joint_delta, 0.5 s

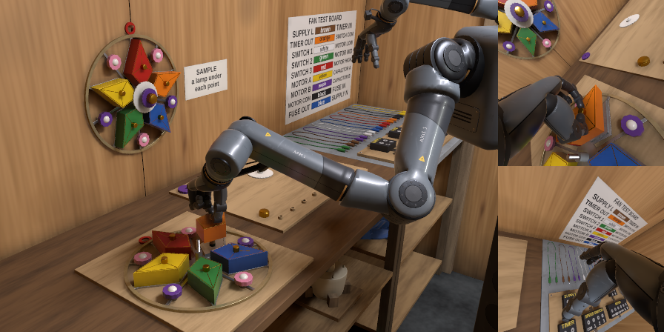R joints 97 38 -68 80 -112 82 -117, 604 53 343, 0 0 -100, 100 0 0, 96, tips 17 -13 122, 29 106 123, 6 107 125, -18 107 121. L joints -30 23 66 106 64 -81 -38, 167 686 86, 4 1 -100, -96 -26 -4, 2, tips 17 -32 107, 25 -56 109, 6 -45 63, -13 -42 57. Torso joints 675. Base. Camera -774 895 586, 89 -28 -36, -30 -95 0

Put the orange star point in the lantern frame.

L505494492478509515463498t502495498i500505497m500500500r500501501 B500500500
